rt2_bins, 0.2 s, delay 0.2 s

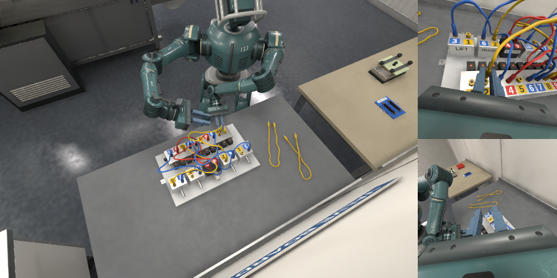R 580 -81 1265, -13 91 -40, 99 14 1, 23. L 428 -19 976, 83 26 -50, 30 -95 1, 11. Base. Camera 1060 -34 1955, -50 -4 -87, -10 100 1

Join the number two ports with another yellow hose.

0 128 128 128 128 128 128 201 129 126 124 130 129 128 254 128 128 128
